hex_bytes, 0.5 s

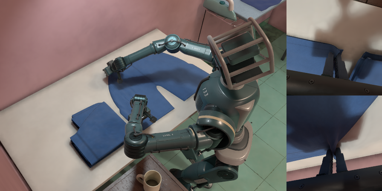R -174 1248 1231, -40 78 47, -76 0 -65, 9. L 16 1252 841, 0 100 -1, -76 0 -65, 6. Base. Camera 2107, 2 77 64, 100 -3 0

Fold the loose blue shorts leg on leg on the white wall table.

7DB7EF7C7800800800F5F7F97EF75B800800800F19800800800
